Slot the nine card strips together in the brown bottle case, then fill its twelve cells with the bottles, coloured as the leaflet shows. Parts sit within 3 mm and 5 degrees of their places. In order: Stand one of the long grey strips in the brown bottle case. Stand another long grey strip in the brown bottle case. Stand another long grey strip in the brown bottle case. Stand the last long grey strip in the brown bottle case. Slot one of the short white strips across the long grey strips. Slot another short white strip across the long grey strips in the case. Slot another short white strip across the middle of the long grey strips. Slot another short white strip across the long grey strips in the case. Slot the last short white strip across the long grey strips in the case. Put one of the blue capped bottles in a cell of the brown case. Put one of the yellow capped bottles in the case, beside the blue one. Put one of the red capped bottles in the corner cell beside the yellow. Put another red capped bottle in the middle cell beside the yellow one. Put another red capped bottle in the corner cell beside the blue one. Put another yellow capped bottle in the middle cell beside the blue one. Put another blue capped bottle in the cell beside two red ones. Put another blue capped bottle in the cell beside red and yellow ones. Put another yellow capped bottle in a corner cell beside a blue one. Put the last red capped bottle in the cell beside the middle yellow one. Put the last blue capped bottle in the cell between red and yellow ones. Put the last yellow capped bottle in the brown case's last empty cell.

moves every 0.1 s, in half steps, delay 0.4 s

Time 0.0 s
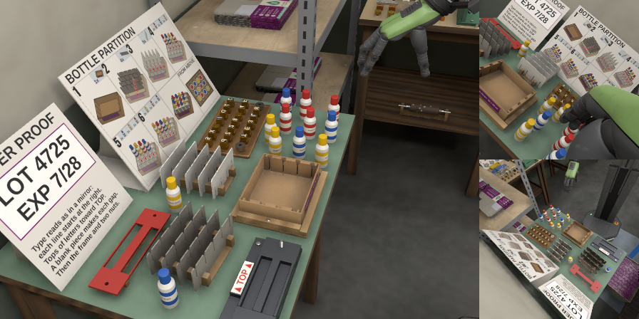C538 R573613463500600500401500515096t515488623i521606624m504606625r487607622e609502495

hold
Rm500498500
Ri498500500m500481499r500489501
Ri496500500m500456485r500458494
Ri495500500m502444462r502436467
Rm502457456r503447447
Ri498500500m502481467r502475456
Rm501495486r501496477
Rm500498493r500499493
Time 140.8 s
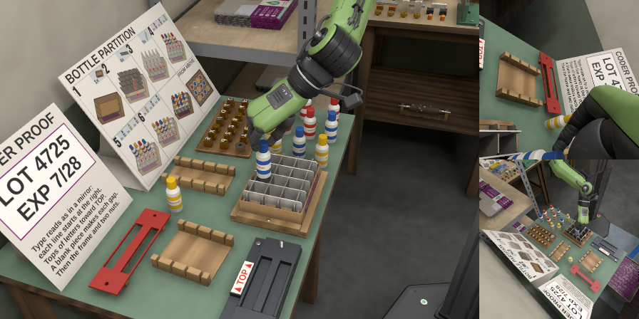C538 R506633433481593532412498452006t515531624i516560625m506545562r490543555e566564493

R504504500500474500500
R506508500500468500500
R506512500500468498500
R504518500500472500500
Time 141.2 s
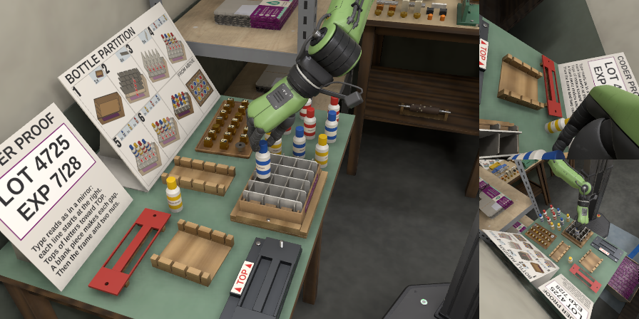C538 R505633433479593531415498447006t515531624i516560625m506545562r490543555e565562494

R500524500500480500500
R500530500498488500500
R498538502498498500500
R500548500500504500500
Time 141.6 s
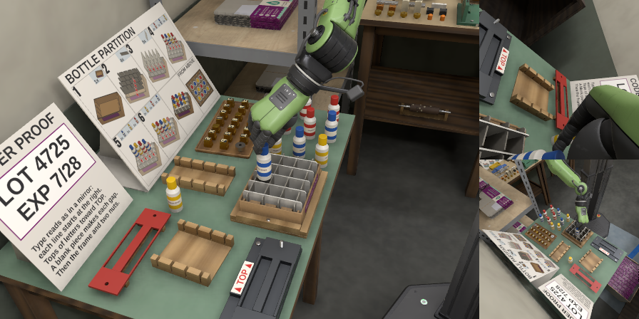C538 R506635433473593526427498431006t515531624i516560625m506545562r490543555e563556497

R500546498
R500536498
R500520498
R500508500
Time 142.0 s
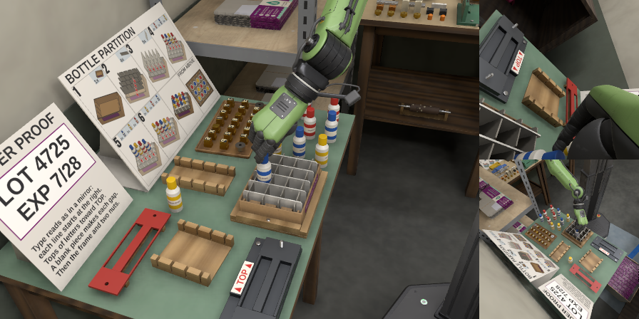C538 R506641433470593523434498425006t515531624i516560625m506545562r490543555e567560497

hold
hold
Rt501508498i501492498
Rt500503499i500497499
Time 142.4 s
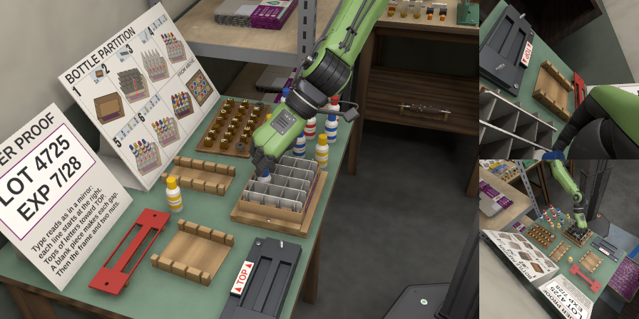C538 R506648433471593524433498426006t515531624i516560625m506545562r490543555e573569493

Rt500499500i500501500
Rt500498500i500502500
Rt500498500i500502500
hold
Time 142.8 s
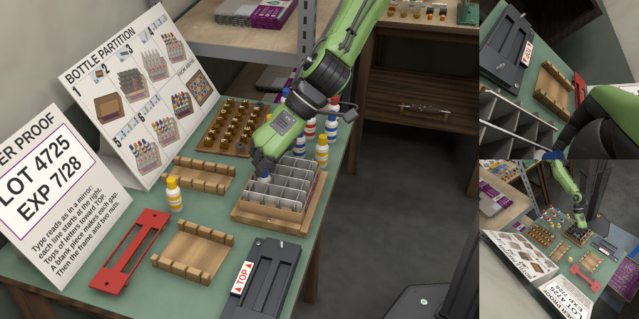C538 R506649433471593524433498426006t515531624i516561625m506545562r490543555e573569493

hold
Ri500502500m500500502r500498504
Rm500499507r500497506
Rm500499505r500498508
Rt500499501m500499508
R500496498i499501500r500500505
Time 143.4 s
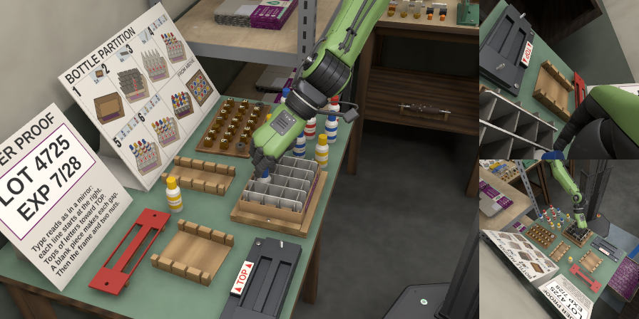C538 R506649433471593524433498426010t515529624i515563625m506545562r490543555e573569493

R494478498500504500500m500500505
R486456499500510502500
R470450498500520502500m500500502
R458458497500528504500t500497500i500502500
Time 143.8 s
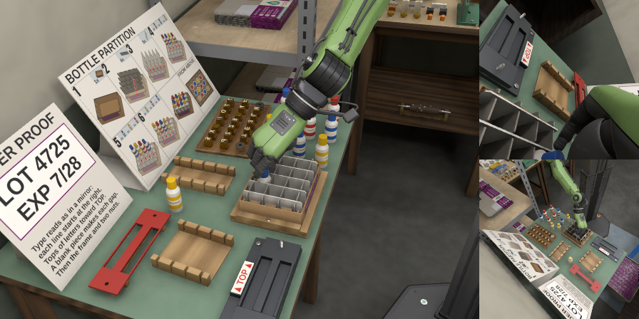C538 R506649433471593524433498426011t515529624i516565625m506544568r490540563e573569493

R450472496498532506500
R448482496496534504500t500498500
R446492496494536504500
R446496496492538501500
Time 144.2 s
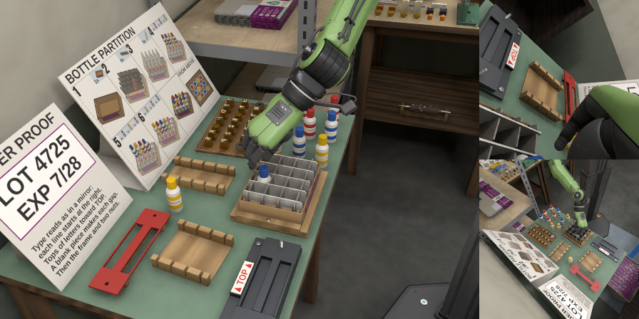C538 R503642432472592526428497431012t515528625i515566625m506543573r490540566e568565494

R448500496492538501500
R448500496492536499500
R448502498492536499500
R448502500494536498500
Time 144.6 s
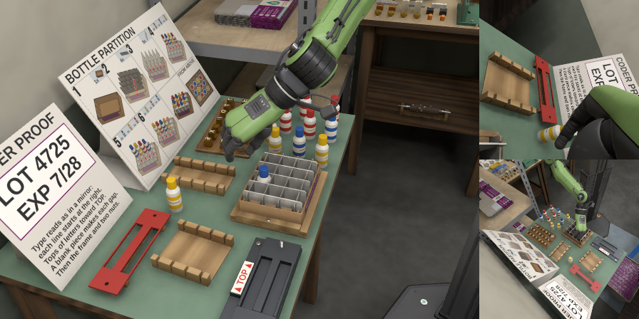C538 R493638432476593529414493450015t515525625i515568625m506543574r490540566e565570488

R448504500494536496500
R446504498492536495500
R446506500492536495500
R444506500492534495500
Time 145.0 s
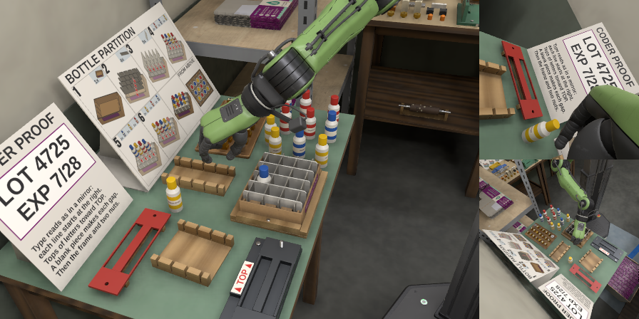C538 R483638431484594529404491475015t515525625i515568625m506543574r490540566e562577478

R442506500492532495500
R442504500492528493500
R450504500494520496500
R462502501494512498500
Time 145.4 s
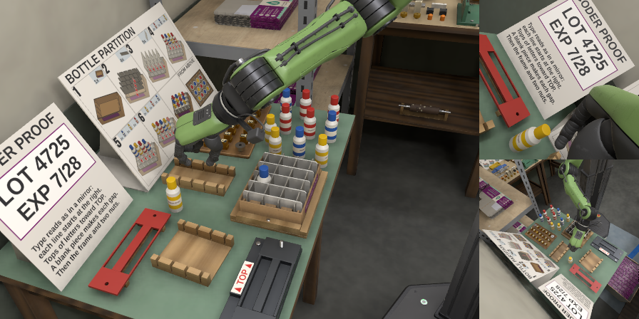C538 R472640430495596527400494501015t515525625i515568625m506543574r490540566e556581464

R480502501
R494498502
hold
hold
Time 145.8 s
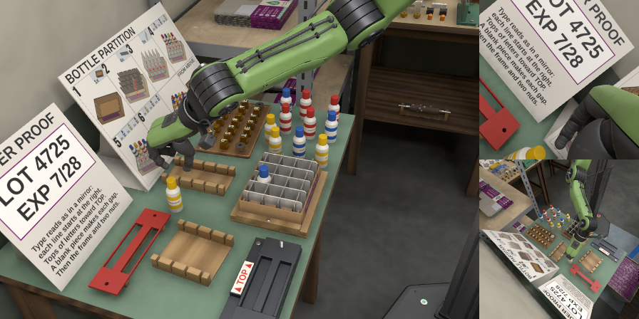C538 R461642430504598522402500521015t515525625i515568625m506543574r490540566e547580450

hold
hold
R500514500500496500500
R500528500500490500500
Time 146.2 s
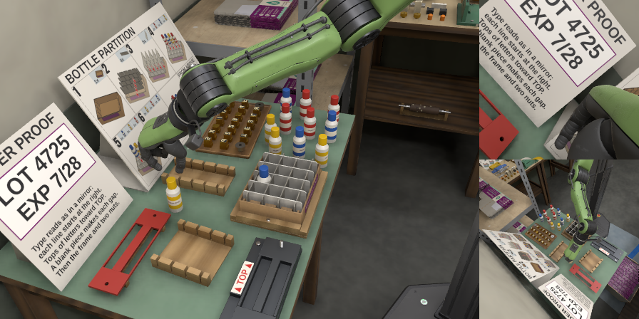C538 R459642430505598520403500523015t515525625i515568625m506543574r490540566e545579448

R502536500500486500500
R500534500500486500500
R502528500500490500500
R500518498500492500500
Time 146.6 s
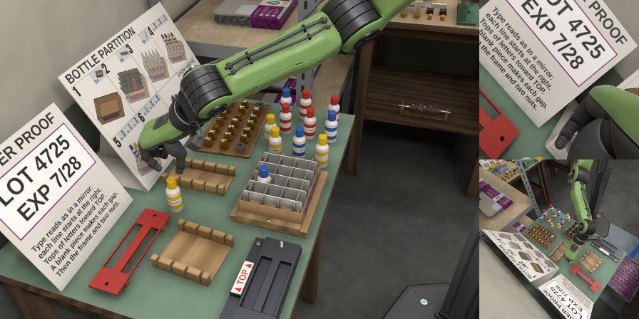C538 R459644430504598520402500521015t515525625i515568625m506543574r490540566e546579448

R500510498
hold
hold
Rt500506500i500496500
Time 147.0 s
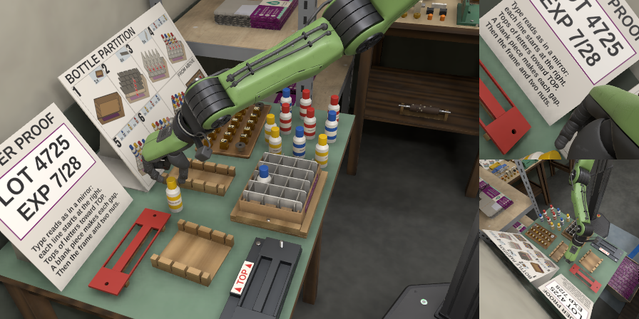C538 R459650430503598521401500513015t515525625i515568625m506543574r490540566e546580446

Rt500507500i500495500
Ri500495500
Rt500506500i500494500
Rt500505500i500494500
Rt500503499i500497499
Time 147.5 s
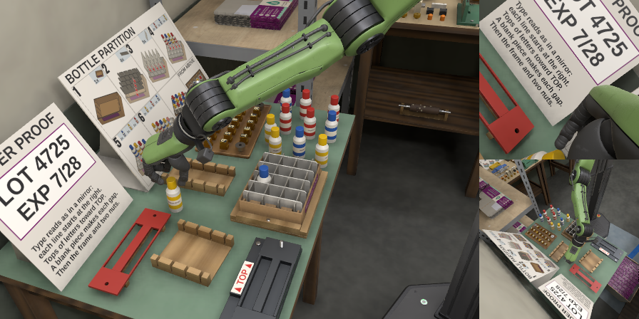C538 R459651430503598521401500511014t515526625i515568625m506543574r490540566e546580446

Rt501507497i501494497m500500499r500500499
Rt502511496i502490496m500500497r500500497
Rt502512496i502489496
Rt501511497m500500497r500500497
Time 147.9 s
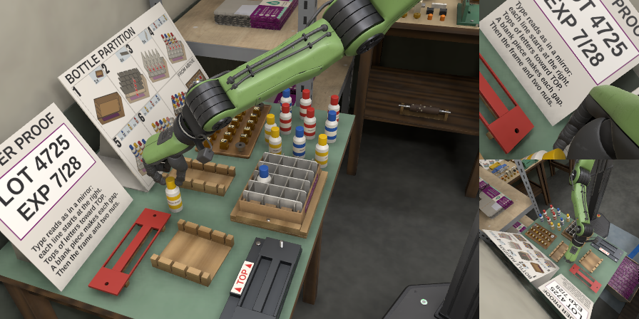C538 R459651430503598521401500511006t515532625i515563626m506543574r490540566e546580446

Rm500500497r500500497
Rm500500497
Rm500500497r500500497
R502498500
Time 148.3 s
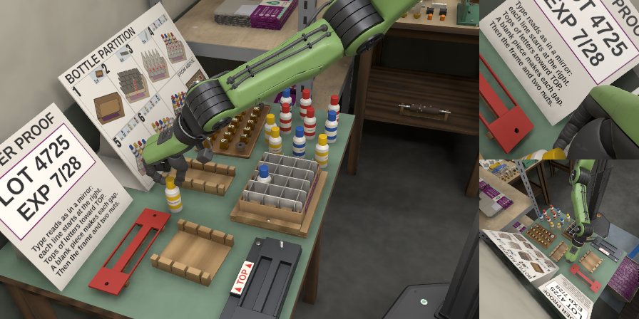C538 R459651430503598521401500511005t515533624i516562625m506544572r490540564e546580446

R502488500m500500497r500501497e502490502
R500472500e500474502
R500456500e500460502
R500450500m500500497r500501498e500456504
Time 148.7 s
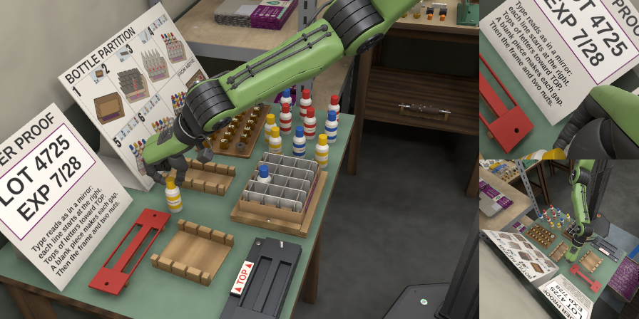C538 R459651430503598521401500511005t515533624i516562625m506544569r490540560e546580446

R502452502e500456502
R500464500e500458498
R500482500m500501499r500501499e500476498
hold
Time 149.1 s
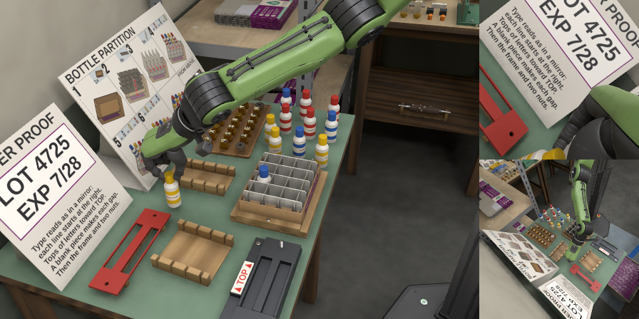C538 R459646430502598521401500512005t515533624i516562625m507544566r490541558e547576446

hold
hold
hold
R514492503500504500500
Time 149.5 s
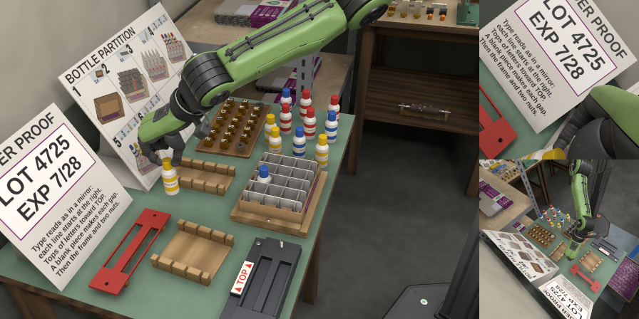C538 R459638430502598521401500512005t515533624i516562625m507544563r490542556e546568446

R528488506500508500500
R545482509500514500500
R557476512500520500500
R575468516500528500500
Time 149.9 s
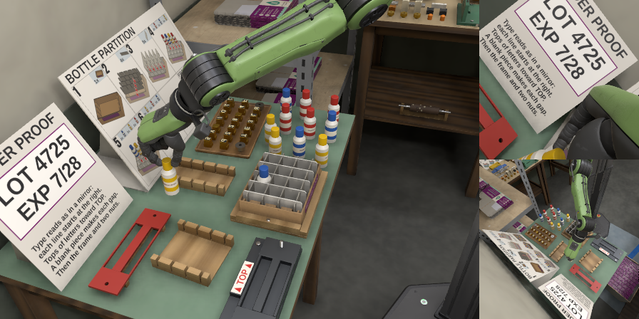C538 R459639430502598521401500512005t515533624i516562625m507545563r490543555e546568446

R587464518500534500500
R597462519502534500500
R601462519502532502500
R603466518504518502500
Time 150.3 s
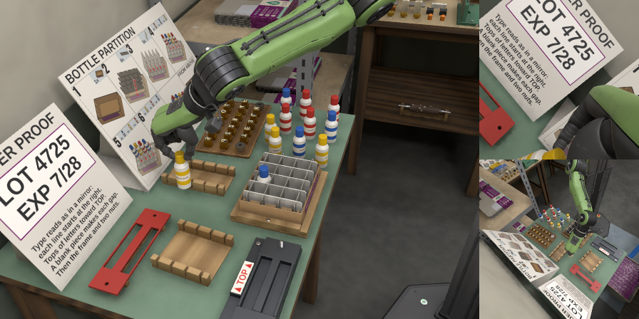C538 R467635431504598521402500521005t515533624i516562625m507545563r490543555e551570454

R601474517504500502500
R585488516502482500500
R567504513500470498500
R544516507500464498500
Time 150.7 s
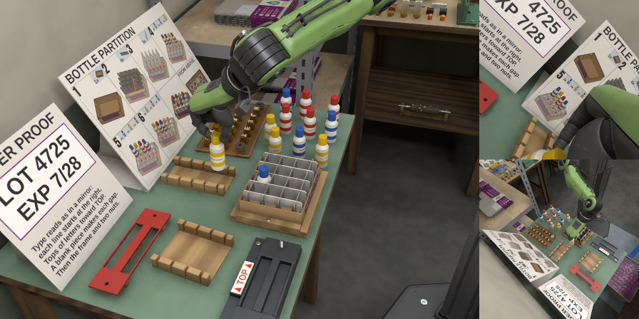C538 R486627436507598520409498542005t515533624i516562625m507545563r490543555e559570467

R530522504498462496500
R518522501498462498500
R514522499498462498500
R510520499498462498500
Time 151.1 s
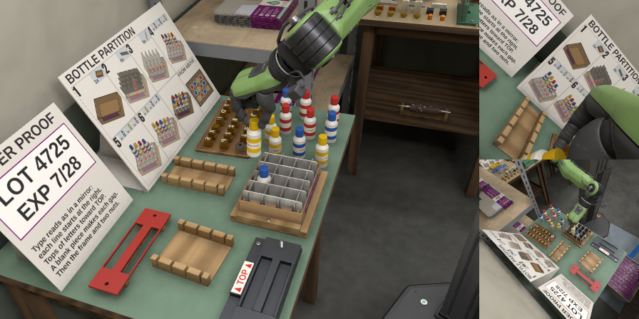C538 R503624439503598522406496534005t515533624i516562625m507545563r490543555e567565481

R508520501500462498500
R504516500500468498500
R502514500500474500500
R502510500498480500500
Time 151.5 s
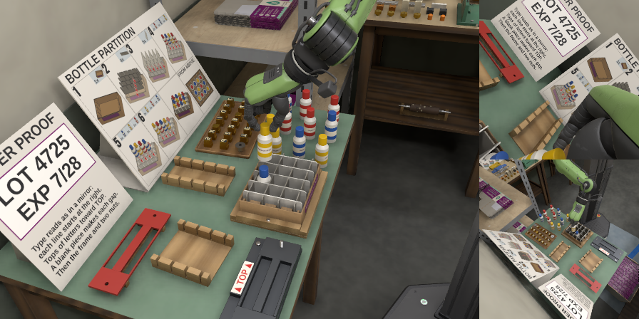C538 R507628440499598521400497507005t515533624i516562625m507545563r490543555e570559489

R502506500500486500500
hold
hold
R502500500
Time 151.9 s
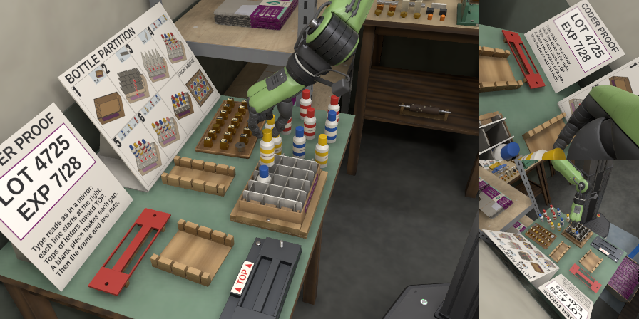C538 R508632440495598521401498484005t515533624i516562625m507545563r490543555e571555493

R502500500500504500500
R500500500500506500500
R500502500500508500500
R502504500502508498500
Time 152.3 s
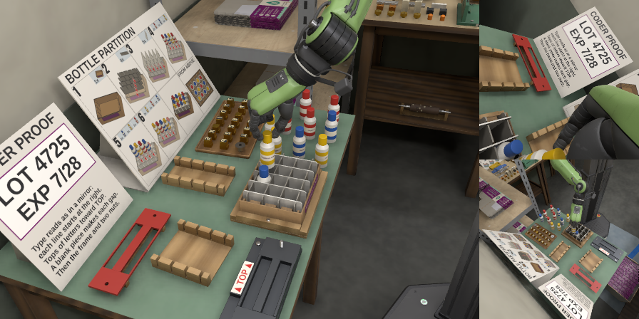C538 R508633440494598520402498478005t515533624i516562625m507545563r490543555e571554494

R502508500
R502512500502492498500
R502516500500480500500
R502520502500472500500
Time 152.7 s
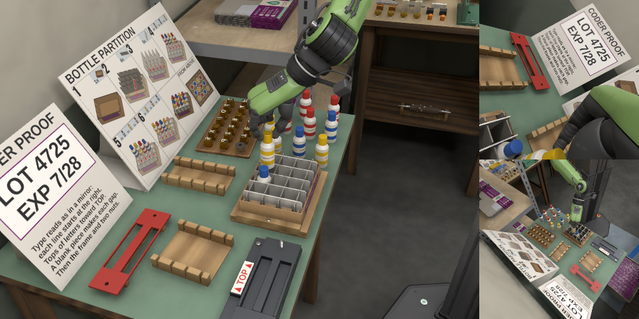C538 R508633440495598520402499481005t515533624i516562625m507545563r490543555e571555493

R502528502500470500500
R500540500500472500500
R502550498500476500500
R500548498498482500500
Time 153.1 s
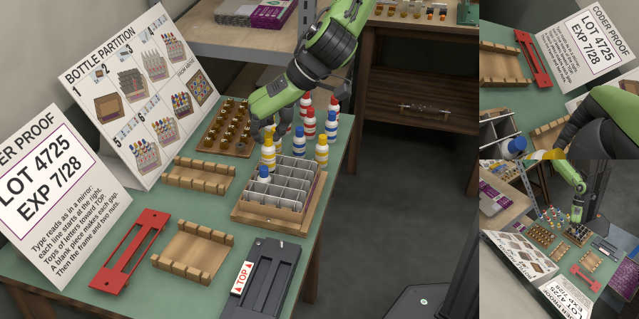C538 R508635440495598521403500477005t515533624i516562625m507545563r490543555e572557493

R500540500498488500500
R500522500
hold
hold
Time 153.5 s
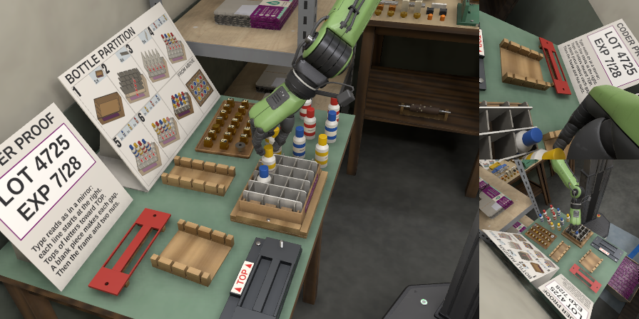C538 R509643441491598520409500459005t515533624i516562625m507545563r490543555e575559492

hold
Rt500506499i501495499
Rt499500500i500499500
R500500500t500499500i500502500
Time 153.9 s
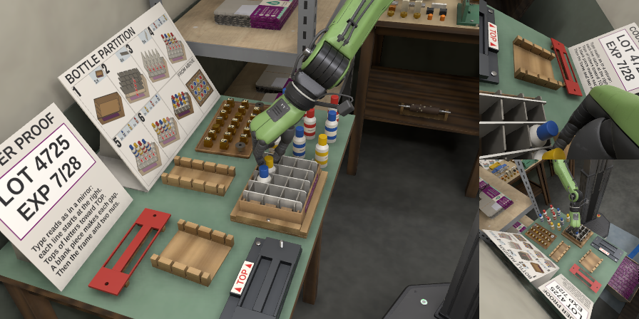C538 R509649441490598519411499454005t515533624i516562625m507545563r490543555e577563490

Rt500497500i500503500
hold
Ri500501500
Rt500498500i499499500m500499503r500499503
Ri499500500m500500506r500499505
Rm500499504r500499506
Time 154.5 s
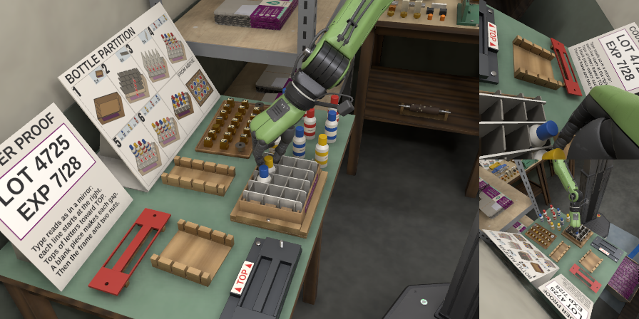C538 R509649441490598519411499454009t515531625i516565625m507545563r490543555e577563490

Rm500500507r500499506
Rr500499505
Rm500500505r500499504
hold
R500488498m499500502
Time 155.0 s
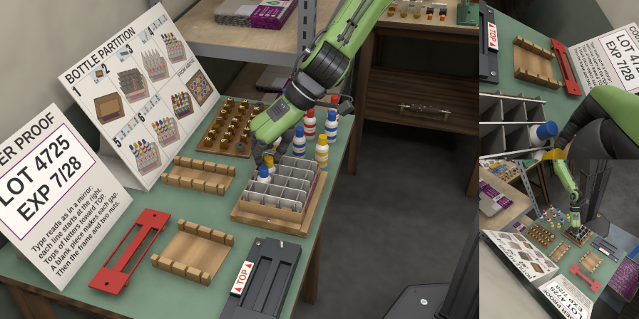C538 R509649441490598519411499454011t515529625i515565625m507544567r490542560e577563490

R501466492500500502500r500500501
R503448480498498502500
R509440463494494504500
R514444441488490503500
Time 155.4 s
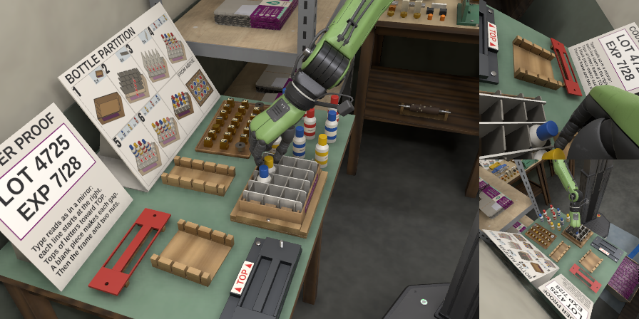C538 R509649441490598519411499454011t515528625i515566625m507544573r490540565e577563490

R516450421478488504500
R519460409472490504500
R521466405466492504500
R521472403464494501500
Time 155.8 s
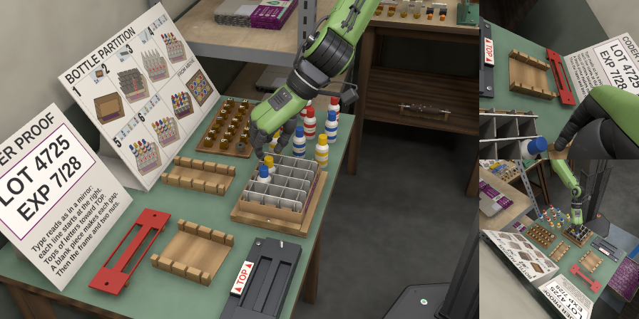C538 R509640437488598517412497453011t515528625i515566625m506543574r490540566e574557493

R519474403464494503500
R519474403464496503500
R519476403466498504500
R517478409472498504500
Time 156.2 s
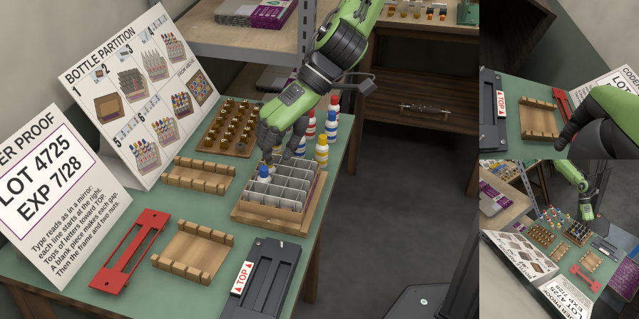C538 R513631418485599498416486448011t515528625i515566625m506543574r490540566e575559492

R516480421478500504500
R512484443486500503500
hold
R502498494
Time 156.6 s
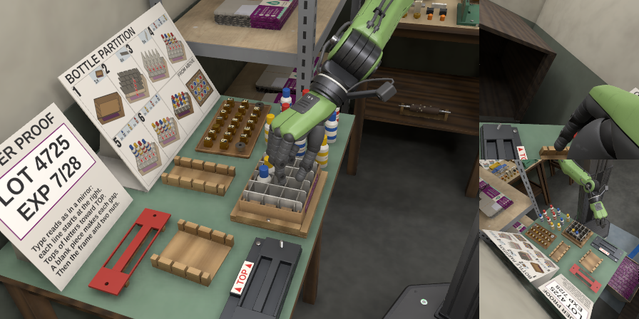C538 R517625398484595473418472451011t515528625i515566625m506543574r490540566e583569484

hold
hold
hold
B500500499
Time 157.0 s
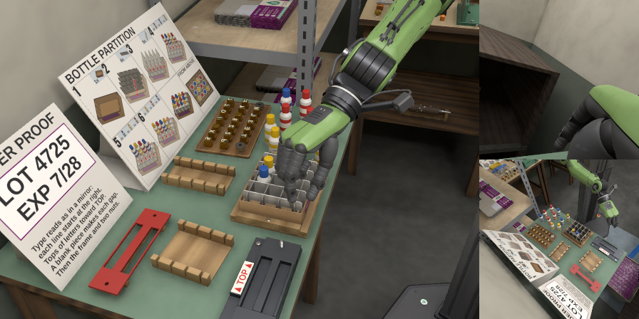C538 R519622385482591463418465454011t515528625i515566625m506543574r490540566e588577475

B498500492
B496500479
R500500504 B493500462
B490500447
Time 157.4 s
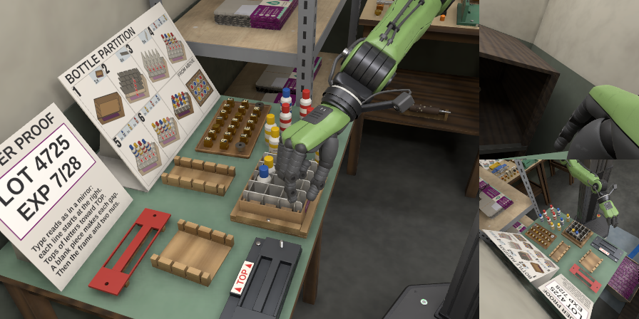C538 R519622385482591463418465454011t515528625i515566625m506543574r490540566e588577475

B487501436
B485501428
R502500502 B484501423
B484501421
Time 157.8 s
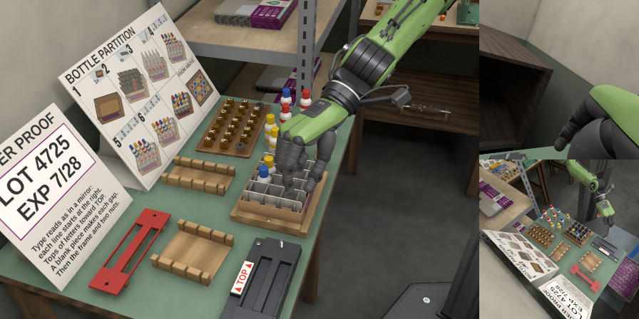C538 R518622392480591464416465458011t515528625i515566625m506543574r490540566e592577479

B485501423
B486501429
B488501439
B490501452
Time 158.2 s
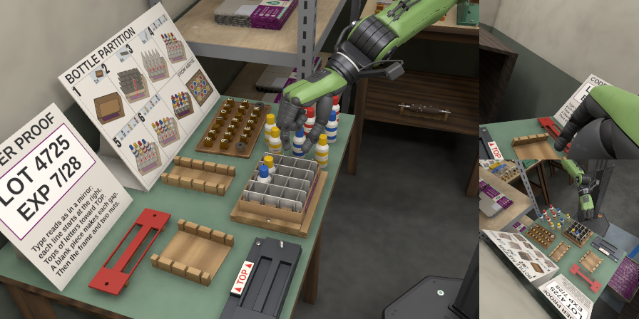C538 R521622421474591468410465475011t515528625i515566625m506543574r490540566e609576492

B493500467
R496500496 B496500484
R496500494
hold
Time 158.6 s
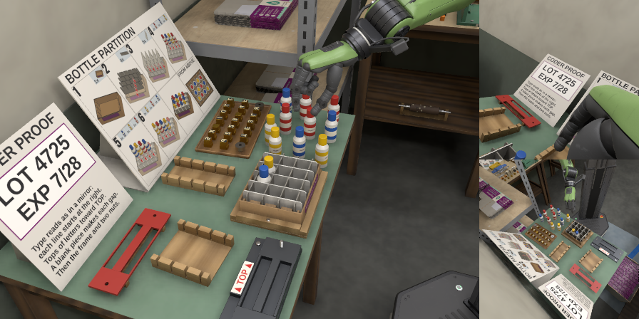C538 R528622450468591474407465493011t515528625i515566625m506543574r490540566e629576502

hold
hold
hold
hold
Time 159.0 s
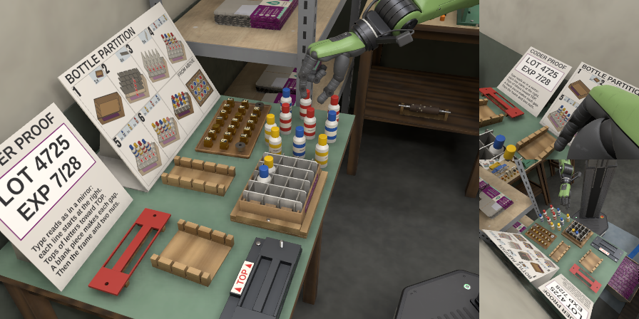C538 R532622458466591476406465499011t515528625i515566625m506543574r490540566e636577503

R500500500
hold
hold
R495510520500502498500
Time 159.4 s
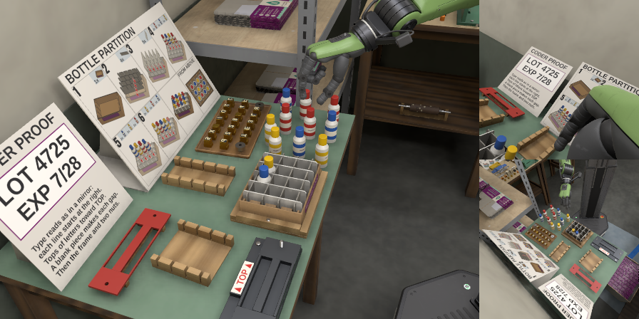C538 R532622458466591476406465499011t515528625i515566625m506543574r490540566e636577503

R489520539500506496500t500497500i500503500
R484528555505512490500
R482530559509516485500
R480530559515520481500
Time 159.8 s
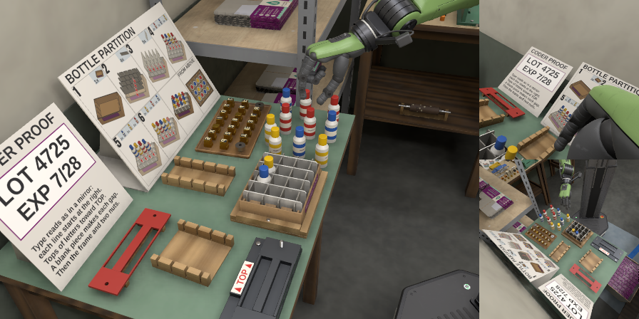C538 R532622457466591476406465499011t515528625i515566625m506543574r490540566e636577503

R480528555518522479500
R480526553518522479500
R480524551518522479500
R480524551518522477500
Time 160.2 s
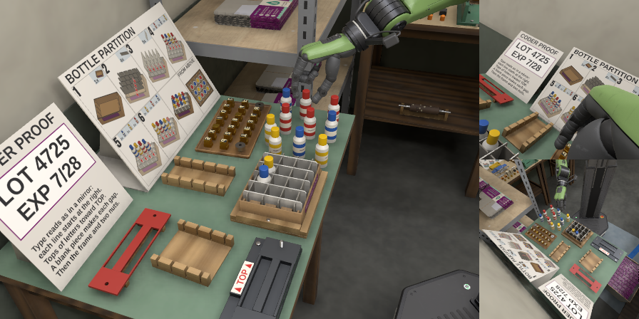C538 R529628467470594481404471505015t515526625i515568625m506544574r490540566e632574507

R480526551516522477500
R480526551514522479500
R482524551511522481500
R485520547509520485500
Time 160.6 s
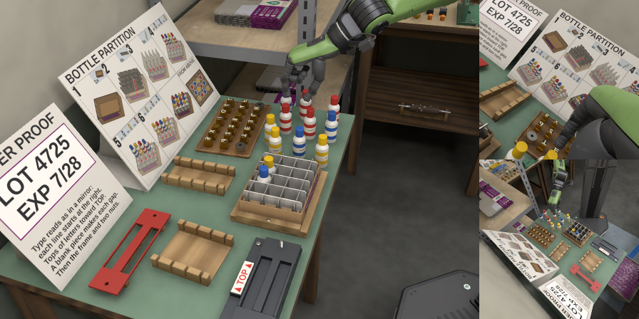C538 R526634479483598496403484517015t515525625i515568625m506544574r490540566e625576505

R487518541505516488500
R492510527502510494500
hold
hold
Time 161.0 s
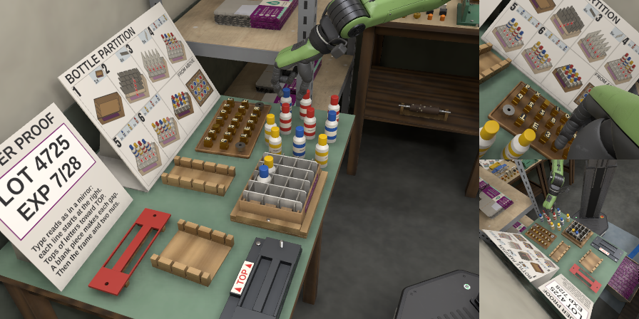C538 R523639489498600507405496531015t515525625i515568625m506544574r490540566e616577502

hold
R500514502500496500500
R500530502500492500500
R502536500500490500500
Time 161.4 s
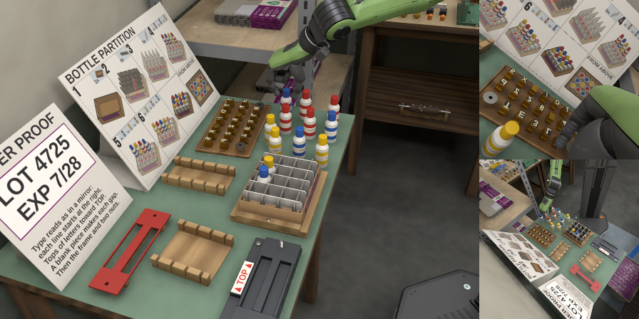C538 R521642495504599509408500539015t515525625i515568625m506544574r490540566e612577500

R502532500500490500500
R500526500500492500500
R500520500
hold
